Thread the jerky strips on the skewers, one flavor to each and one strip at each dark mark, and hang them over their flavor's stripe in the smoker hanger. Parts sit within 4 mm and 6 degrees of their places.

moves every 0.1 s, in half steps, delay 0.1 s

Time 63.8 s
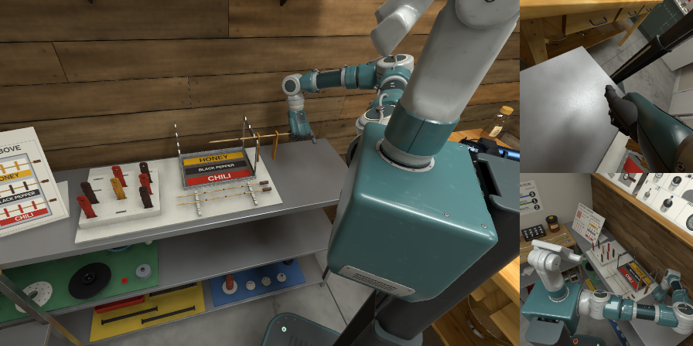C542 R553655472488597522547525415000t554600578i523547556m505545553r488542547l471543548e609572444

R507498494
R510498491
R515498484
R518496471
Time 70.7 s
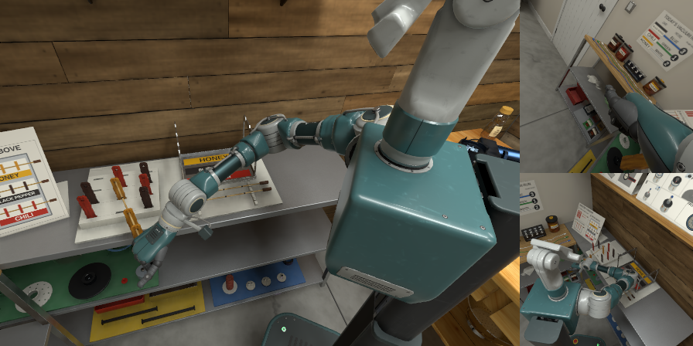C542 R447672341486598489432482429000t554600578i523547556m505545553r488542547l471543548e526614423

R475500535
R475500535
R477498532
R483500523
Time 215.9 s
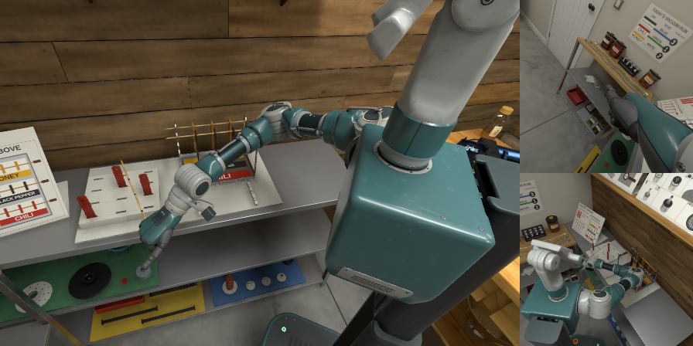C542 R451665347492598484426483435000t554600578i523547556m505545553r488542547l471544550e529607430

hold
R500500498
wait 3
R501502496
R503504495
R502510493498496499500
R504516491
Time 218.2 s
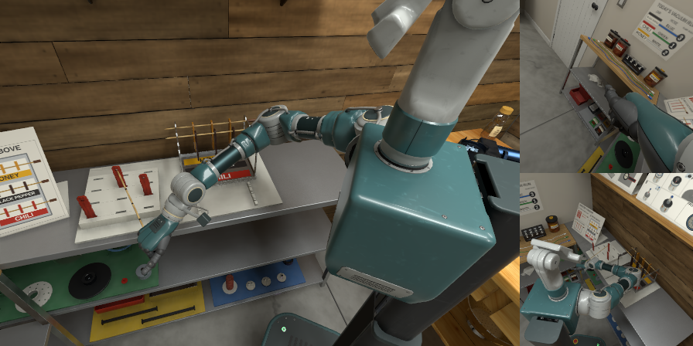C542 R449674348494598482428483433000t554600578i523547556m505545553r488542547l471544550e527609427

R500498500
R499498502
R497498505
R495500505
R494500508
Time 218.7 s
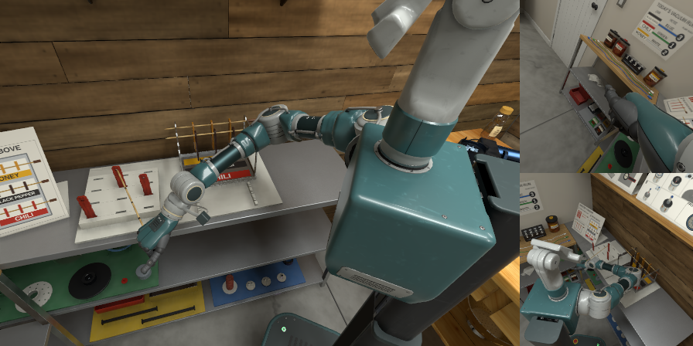C542 R448674349494598482428483433000t554600578i523547556m505545553r488542547l471544550e527609427

R492500510
R491498513
R491498513
R491498513
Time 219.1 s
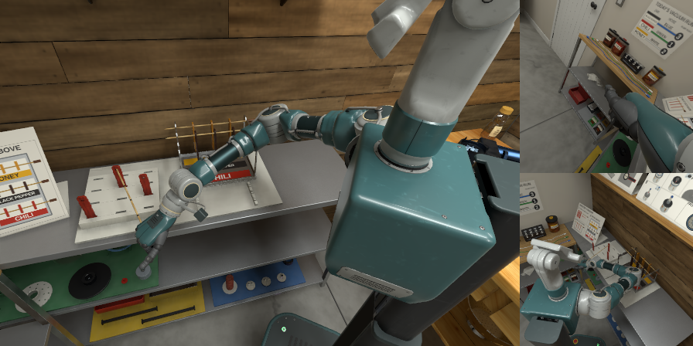C542 R446674352494598482428483433000t554600578i523547556m505545553r488542547l471544550e527608427

R486500520
R480500529500500500500
R477500534
R475500535
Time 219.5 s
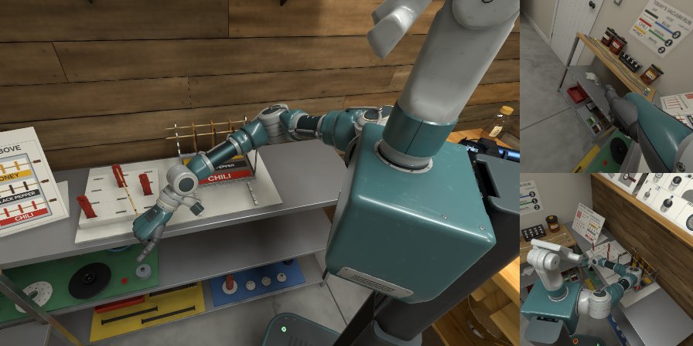C542 R443674357494598482428483433000t554600578i523547556m505545553r488542547l471544550e527608427

R475500535
R476500537
R474498537
R474498537
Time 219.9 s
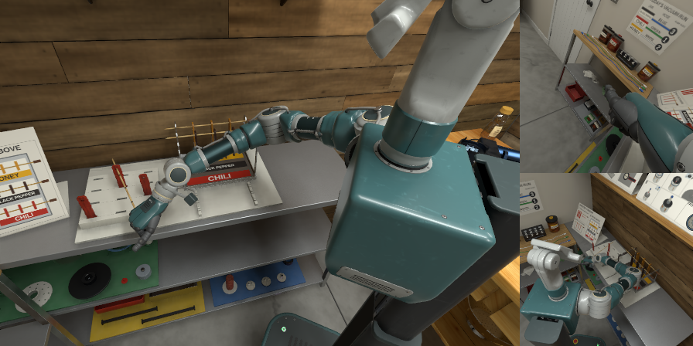C542 R437675365494598482428483433000t554600578i523547556m505545553r488542547l471544550e527609427

R474498535e490502492
R474500537e489502490
R474498537e487502489
R476500537e488504486
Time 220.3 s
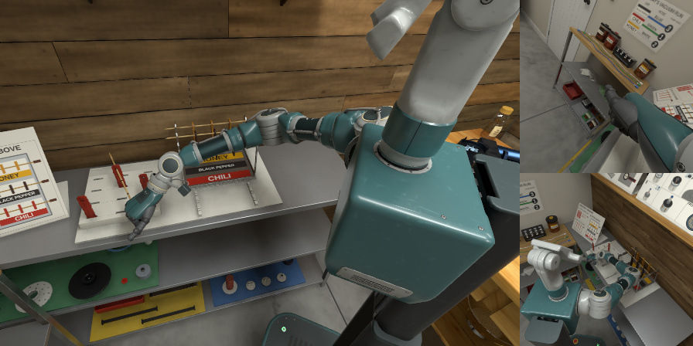C542 R432675373494598482428483433000t554600578i523547556m505545553r488542547l471544550e525610425

R474498537e486504485
R474500537e483504481
R475498535e481502482
R476498530e481500480
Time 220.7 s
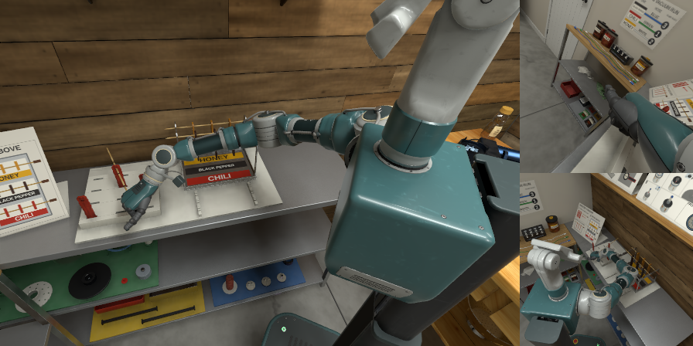C542 R426675381495598481428483433000t554600578i523547556m505545553r488542547l471544550e523610423

R483498525500500502500e484500485
R489498515
hold
hold
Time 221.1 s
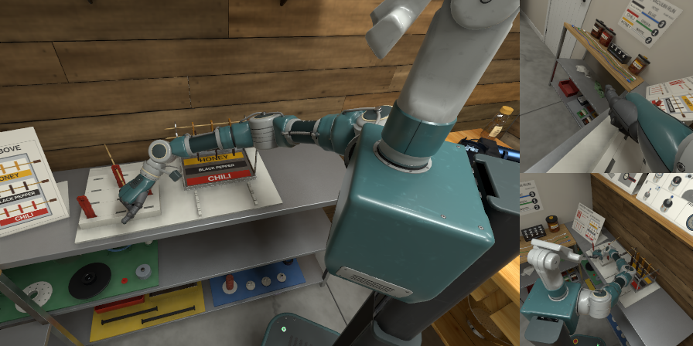C542 R423675386494598481428483433000t554600578i523547556m505545553r488542547l471544550e520610420

hold
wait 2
R501496498
R503492495
R503488495
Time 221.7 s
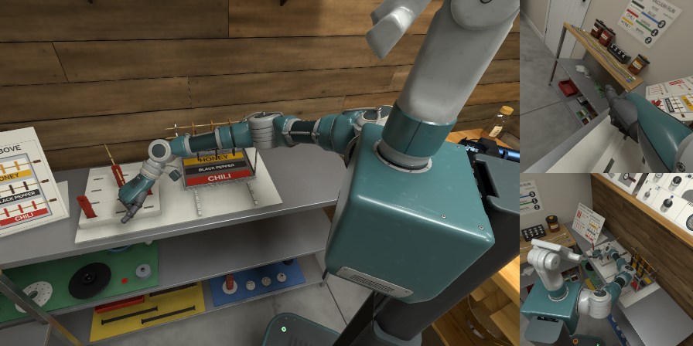C542 R423675386494598481428483433000t554600578i523547556m505545553r488542547l471544550e520610420

R503482497502500501500
R501474498
R502470500504500501500
R500468498505500503500
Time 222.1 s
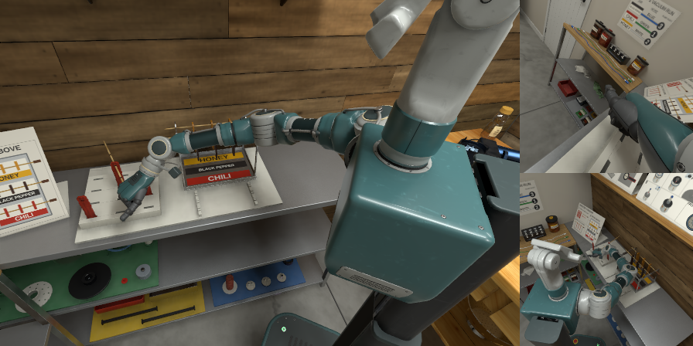C542 R423670386493598483428483432000t554600578i523547556m505545553r488542547l471544550e520608422

R500464500507500504500
R500462500507500504500
R500468500505500505500
R500478498503500503500
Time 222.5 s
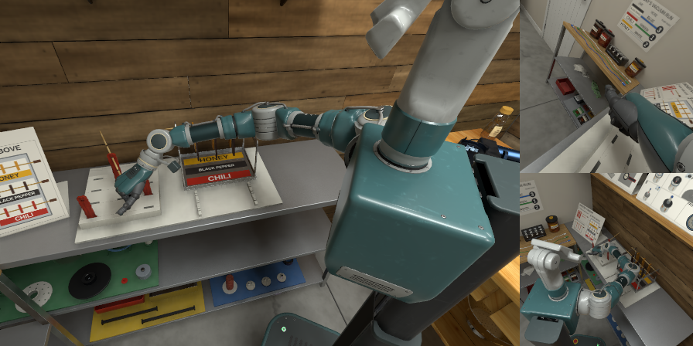C542 R423664387491599487429484432000t554600578i523547556m505545553r488542547l471544550e521605425

R500490498502500501500
hold
hold
hold
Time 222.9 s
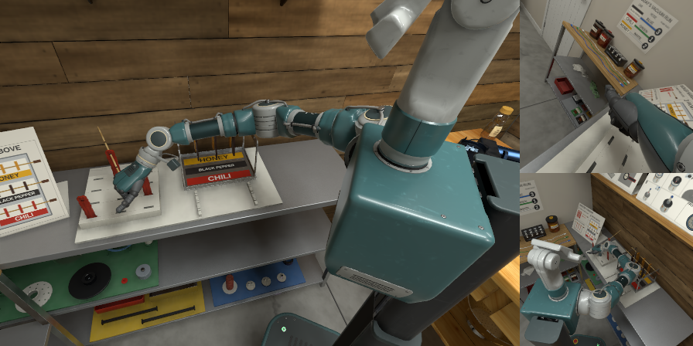C542 R422662387490599488429484432000t554600578i523547556m505545553r488542547l471544550e521603426

R505498488
R509498477
R513500460501500498500
R517500442501500496500e491488498
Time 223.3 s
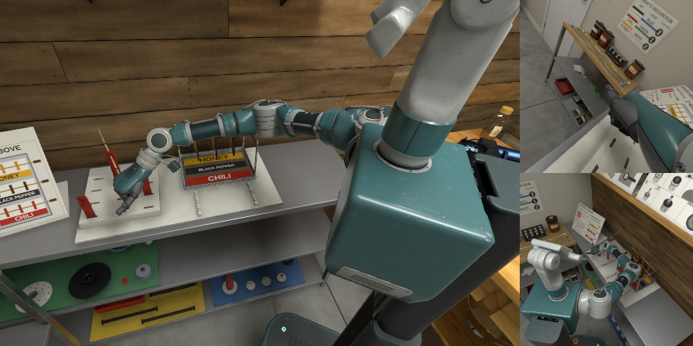C542 R423662384490599488429484432000t554600578i523547556m505545553r488542547l471544550e522603426

R520498423501500494500
R526498411502500493500
R528498403502500493500
R528498403501500494500
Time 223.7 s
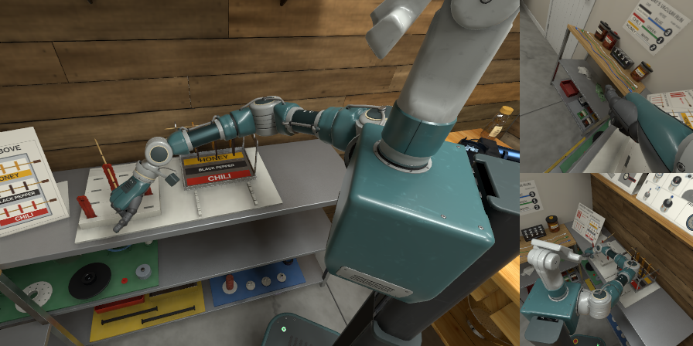C542 R427662369494599489428488431000t554600578i523547556m505545553r488542547l471544550e520601425

R528500403500500492500
R528500405500500492500
R526498403501500494500e468488469
R528498403501500494500
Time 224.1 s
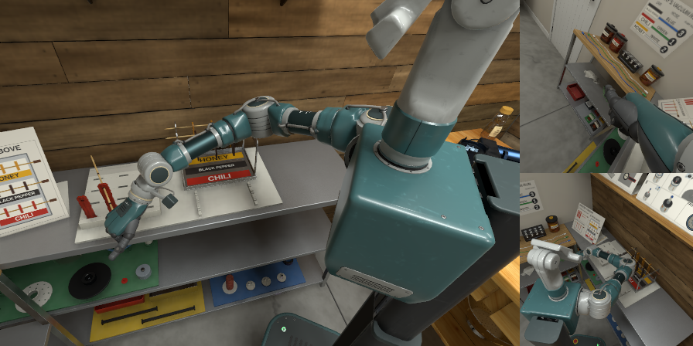C542 R433662350500599489428492432000t554600578i523547556m505545553r488542547l471544550e515599421

R528498403501500494500
R528500405502500493500
R526500405502500493500
R524498406501500494500
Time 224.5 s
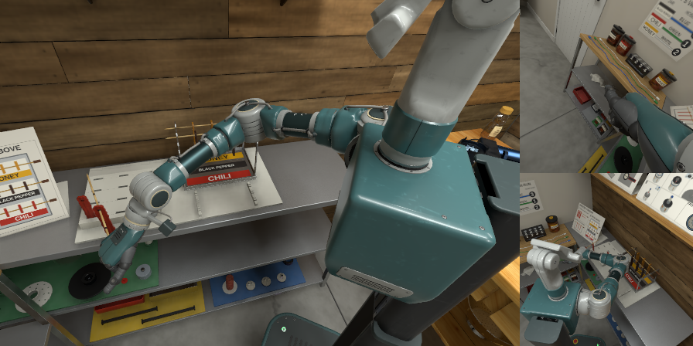C542 R438662330504599489427496432000t554600578i523547556m505545553r488542547l471544550e508598413

R523498416501500494500
R520498431501500496500e476498459
R513498452501500496500
R509500469
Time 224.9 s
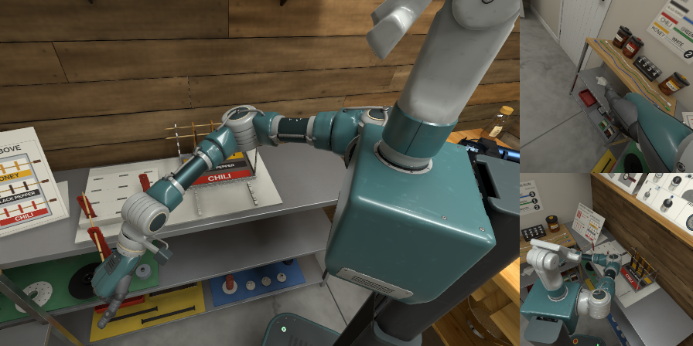C542 R442661315508599490427499432000t554600578i523547556m505545553r488542547l471544550e503598404

R504500485
hold
hold
hold
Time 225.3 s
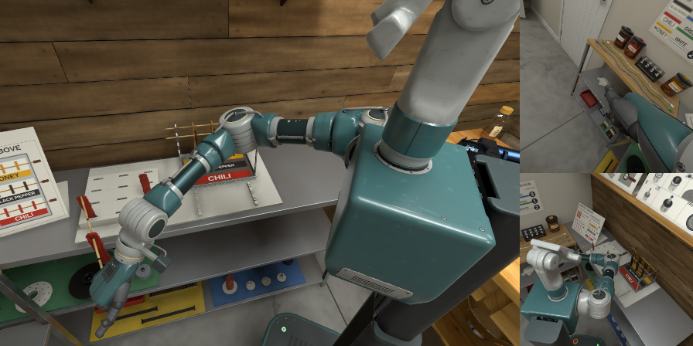C542 R443661312509599490427500432000t554600578i523547556m505545553r488542547l471544550e501598401

R502502500
R502506500
R502514501
R500520502502500501500
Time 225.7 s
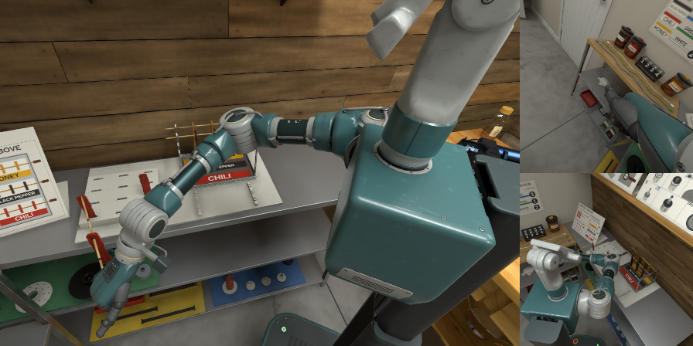C542 R443662312509599490427500432000t554600578i523547556m505545553r488542547l471544550e501599401

R499526502
R498528500
R496532501500502502500
R494530501
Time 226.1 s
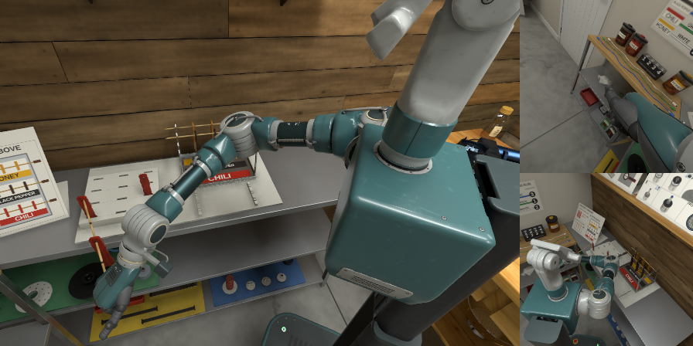C542 R442668313509599490427500432000t554600578i523547556m505545553r488542547l471544550e502601400

R491520506
R490510509
R490504509
R493502506
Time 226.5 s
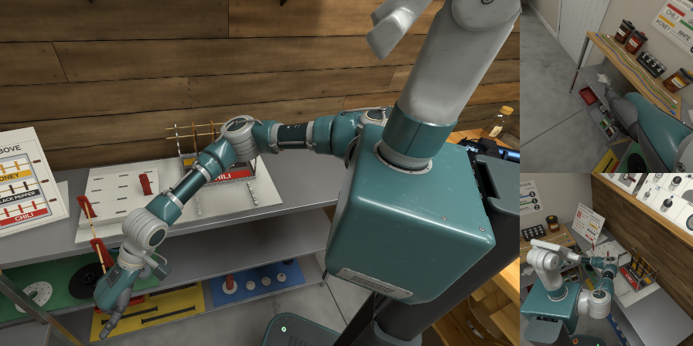C542 R440672314508599490427500432000t554600578i523547556m505545553r488542547l471544550e502604399

hold
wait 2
R502498500
R500498502
R499500502500498500500
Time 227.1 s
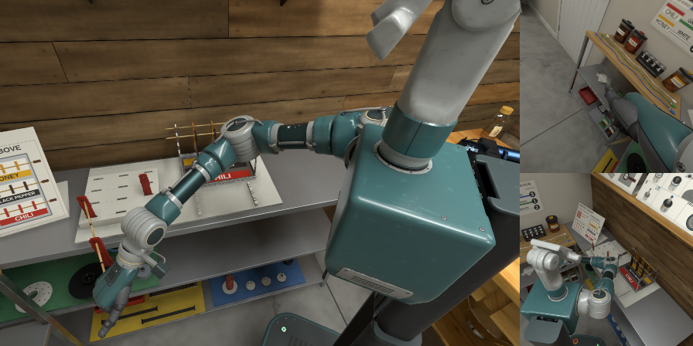C542 R440672315508599490427500432000t554600578i523547556m505545553r488542547l471544550e502604400

R497500505
R495500505
R494498510
R495498512
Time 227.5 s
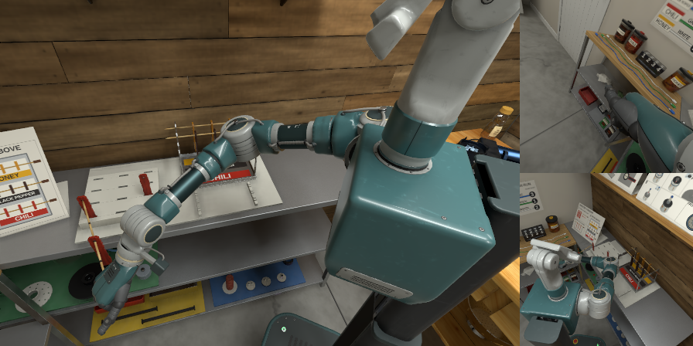C542 R439672316508599490427500431000t554600578i523547556m505545553r488542547l471544550e503604400

R493500512
R491500513
R491500513e498494500
R486500520
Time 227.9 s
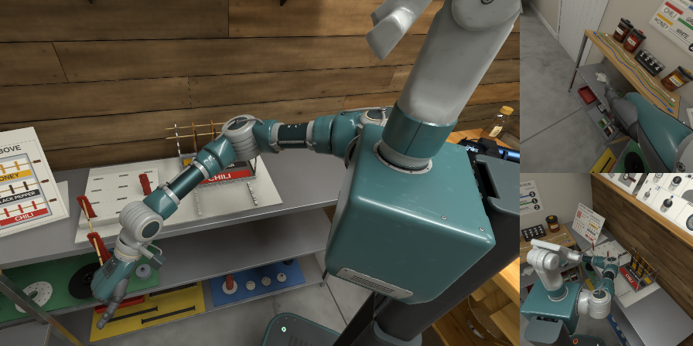C542 R437672319509599490427500432000t554600578i523547556m505545553r488542547l471544550e503604401

R482500527
R479500532
R477500534
R476502537
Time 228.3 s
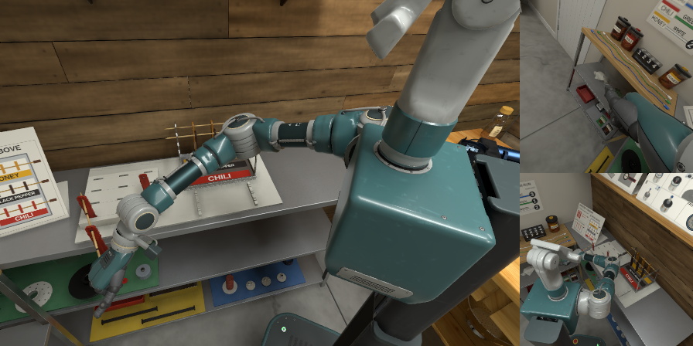C542 R433672325508599490427499431000t554600578i523547556m505545553r488542547l471544550e503603402

R474502539
R474500537
R474500537
R475500535
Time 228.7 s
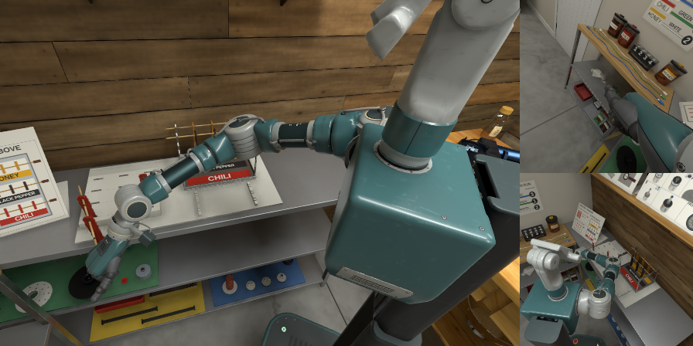C542 R427673334509599490427500431000t554600578i523547556m505545553r488542547l471544550e504604402

R476500537
R475500535
R479500532
R485500522
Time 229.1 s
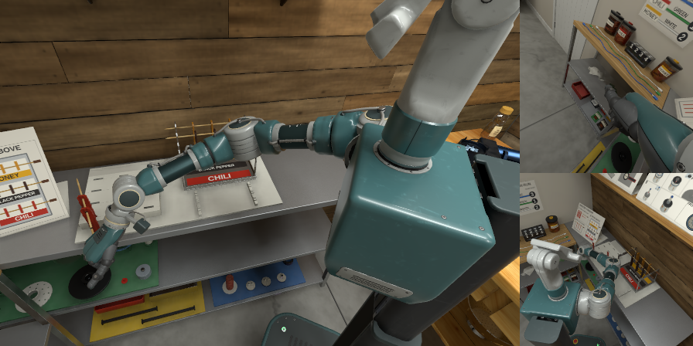C542 R422673341509599490427500431000t554600578i523547556m505545553r488542547l471544550e504605402

R489500515
hold
hold
hold
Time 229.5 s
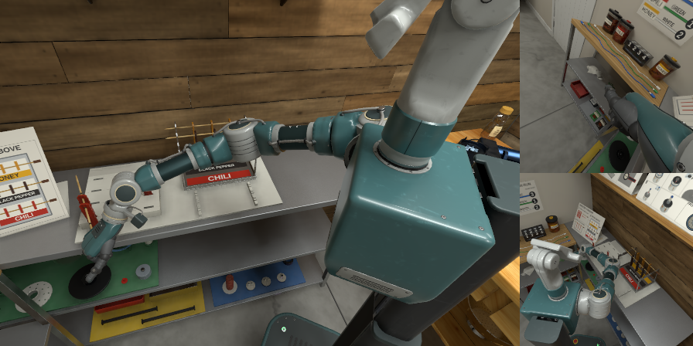C542 R420673344509599490427500431000t554600578i523547556m505545553r488542547l471544550e504606401

R501498498
R501496498
R503494497
R503490495e499490502
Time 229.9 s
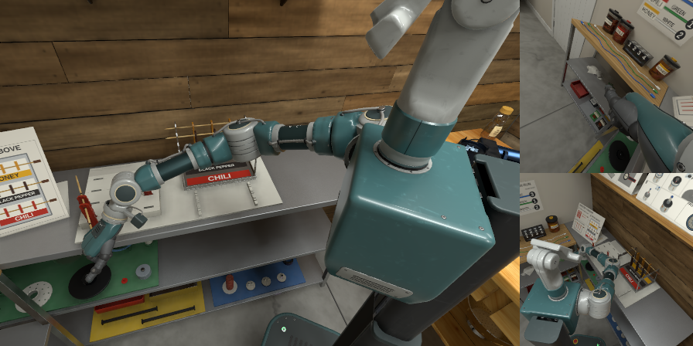C542 R420673344509599490427500431000t554600578i523547556m505545553r488542547l471544550e504605401

R503486495502500501500e495486503
R501480498
R502476500503500503500
R502474500505500503500
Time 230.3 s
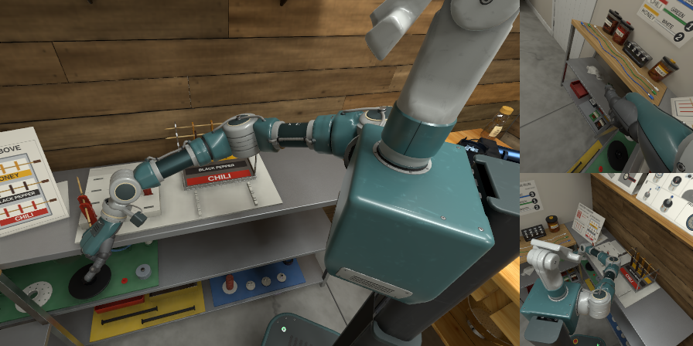C542 R420670344508599491427500432000t554600578i523547556m505545553r488542547l471544550e503603402

R502472500507500502500
R500468498507500504500
R498468500508500506500
R500470500508500506500
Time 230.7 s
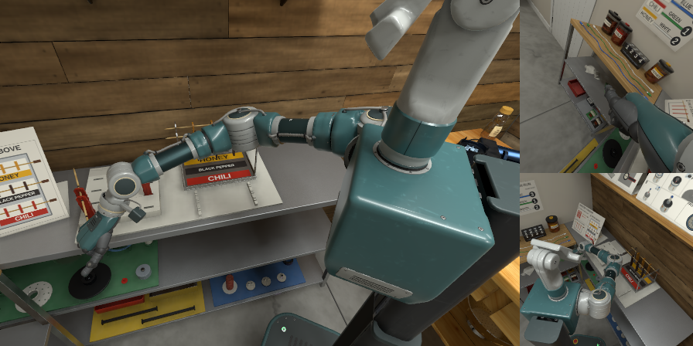C542 R420664344505600495427501431000t554600578i523547556m505545553r488542547l471544550e503599404

R500476502507500504500
R500484500
hold
hold
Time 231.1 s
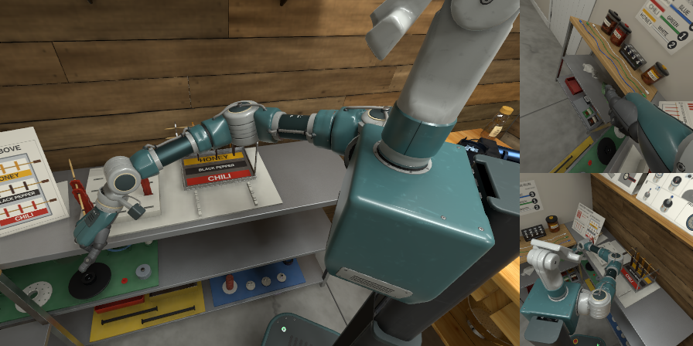C542 R419660346503600499427501432000t554600578i523547556m505545553r488542547l471544550e503596406

hold
R505500495502498501500
R510500491
R518502488502496501500
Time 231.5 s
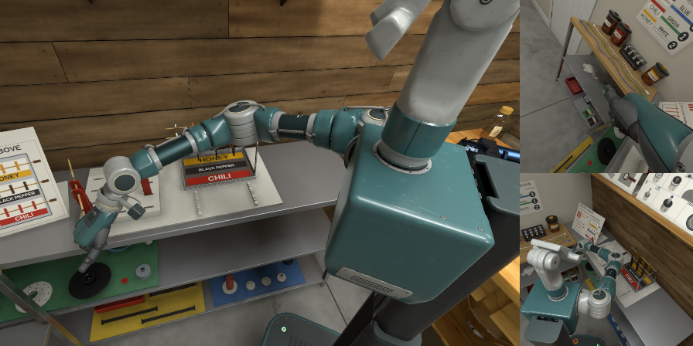C542 R419660345503600499428501431000t554600578i523547556m505545553r488542547l471544550e503596406

R523504486503494503500
R533506482505490505500e505494511
R539506482505488505500
R553504489505484503500
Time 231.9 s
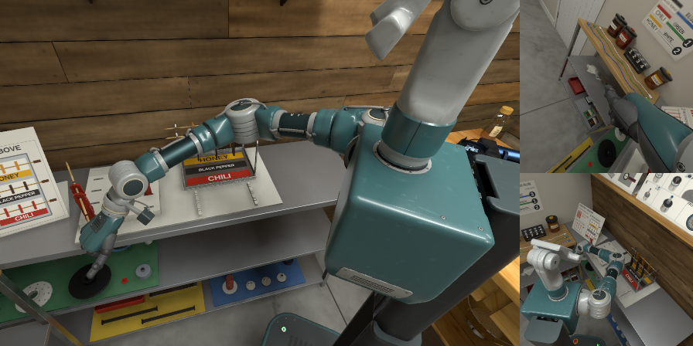C542 R424661342500600502431501427000t554600578i523547556m505545553r488542547l471544550e504595408

R568506502505480503500
R588502524505476503500
R603500543504472501500e557492575
R614498565504466499500e572488583
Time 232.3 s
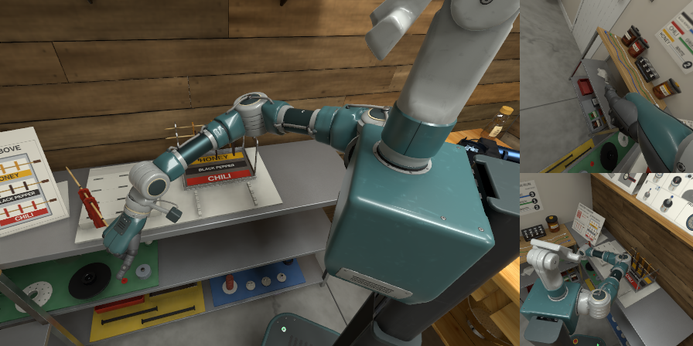C542 R439662345497600505443502418000t554600578i523547556m505545553r488542547l471544550e509595416

R620498578503462497500e584488585
R618494589505462497500
R613494592505462497500
R605492596503462497500
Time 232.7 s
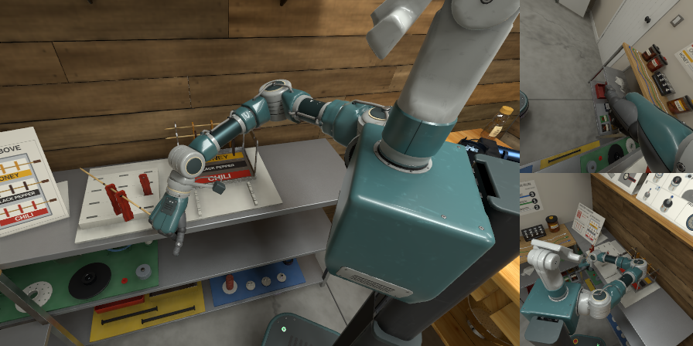C542 R466661364496600507468506405000t554600578i523547556m505545553r488542547l471544550e531592437

R598492600503460495500
R591492604505462497500e593480543
R585490603505462497500e587478535
R583490603505466497500e585476529
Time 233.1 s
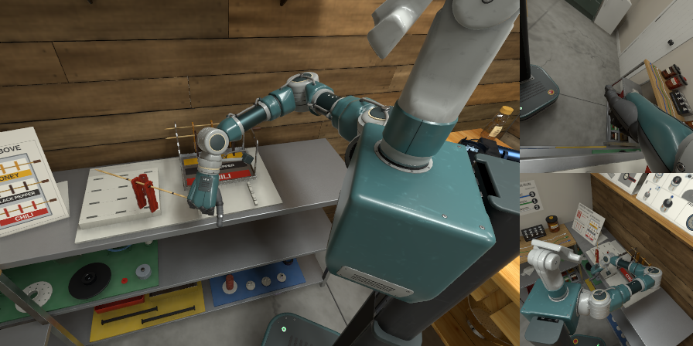C542 R483660382496600508491508401000t554600578i523547556m505545553r488542547l471544550e546590445

R582490602505468497500e588478524
R586490601505472497500e589480518
R589490596505476497500e592478513
R594490592507480496500e596478508
